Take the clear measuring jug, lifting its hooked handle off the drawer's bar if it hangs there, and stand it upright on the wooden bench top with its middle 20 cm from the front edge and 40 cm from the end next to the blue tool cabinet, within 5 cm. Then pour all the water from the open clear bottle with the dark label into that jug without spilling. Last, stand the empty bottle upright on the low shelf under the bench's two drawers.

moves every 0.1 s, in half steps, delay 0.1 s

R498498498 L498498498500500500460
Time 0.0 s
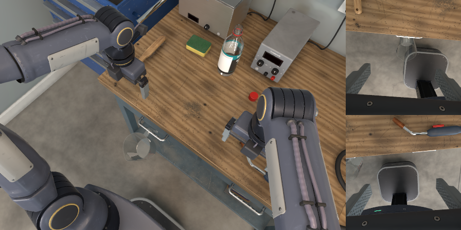C564 R543648296500600500579500438110e536578218 L467660351500600500579500438110e415578297

L497510495502500498460
L491528492503500496460
R500500498 L484550489505500495500
L480572488507500493460
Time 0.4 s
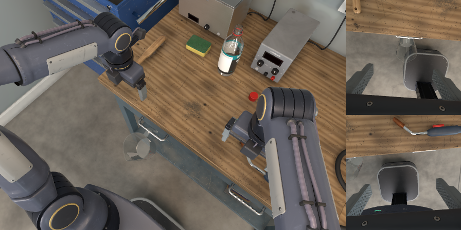C564 R543648296500600500579500438110e536578218 L465667350502600502579499438086e414578296

L476584486508500491464
L475590483508500489500
L473592483510500490500
L473590483510500490500
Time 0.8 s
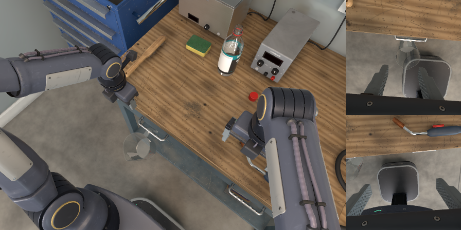C564 R544648296500600500579500438110e536578218 L460683347508599507579498438050e413578296

L473592483510500490500
L475592483510500490500
L475590483510502490500
L475592483510502490500
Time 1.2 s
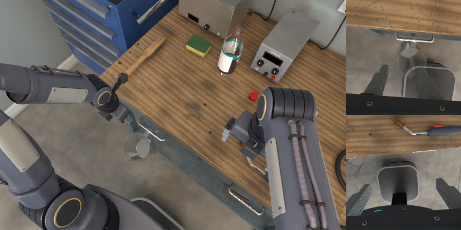C564 R544648296500600500579500438110e536578218 L455704344516598514578496438050e415581302

L475592483510500490500
L474592485510500490500
L476586486510500490500
L476582486510500490500
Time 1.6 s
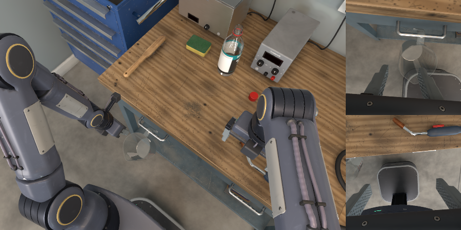C564 R544648296500600500579500438110e536578218 L448727340524595520577494437050e424594323

L480566488508500491500
L485548491505500495500
L491528494
L496510497502500498500
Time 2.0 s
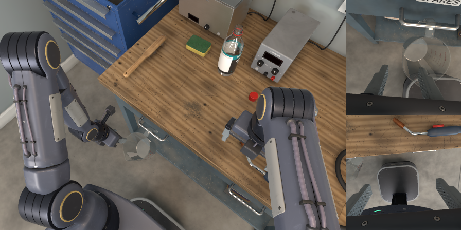C564 R543648296500600500579500438110e536578218 L445738338528593524577493437050e425605334

hold
hold
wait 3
L500496498
hold
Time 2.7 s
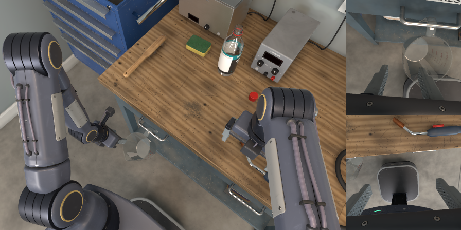C564 R543648296500600500579500438110e536578218 L445738338529593524577493437050e425606335

hold
L500502498
L506518503
L511538508
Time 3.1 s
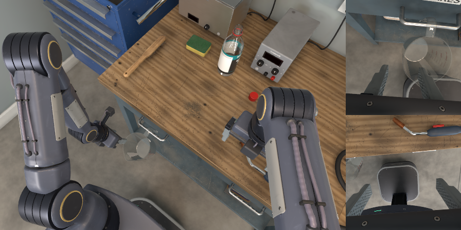C564 R543648296500600500579500438110e536578218 L445738338529593524577493437050e425607335

L516554511
L520564514
L520564514
L518558513
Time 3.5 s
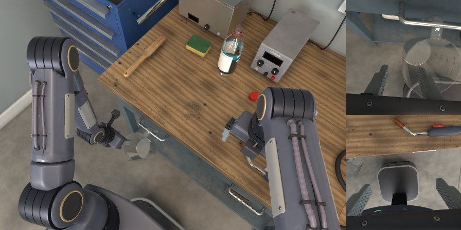C564 R544648296500600500579500438110e536578218 L449751341529593524577493437050e433622344

L514548511
L511536508
L506518503
L502504500
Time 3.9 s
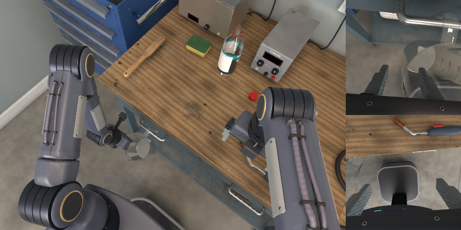C564 R543648296500600500579500438110e536578218 L452761344529593524577493437050e436631347

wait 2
L500498498500500500460
L500498498500500500460
L500498500500500500460
hold
L498498498500500500460
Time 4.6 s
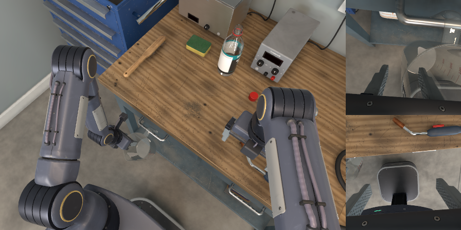C564 R543648296500600500579500438110e536578218 L452761344529593524577493437048e436630347

L498500498500500500467
hold
L500498498
hold
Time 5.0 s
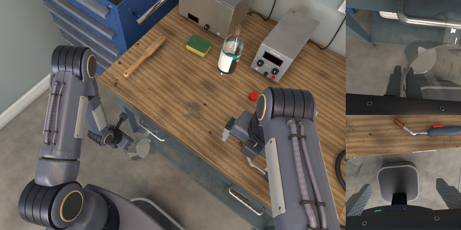C564 R543648296500600500579500438110e536578218 L452761344529593524577492437005e436631347

hold
hold
hold
L497478495
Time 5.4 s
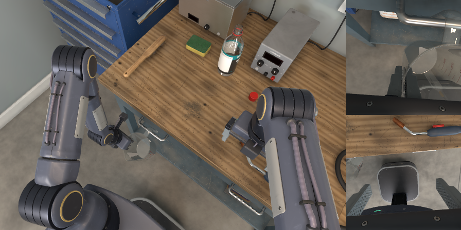C564 R543648296500600500579500438110e536578218 L452761344529593524577493437005e436631347

L494454491
L492436486
L492428486
L490426486
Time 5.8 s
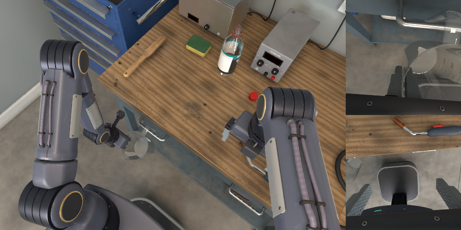C564 R543648296500600500579500438110e536578218 L450749342529593524577493437005e432618342

L489426484
L487422481500500500500
L485416479498500502500
L481408470493500505500
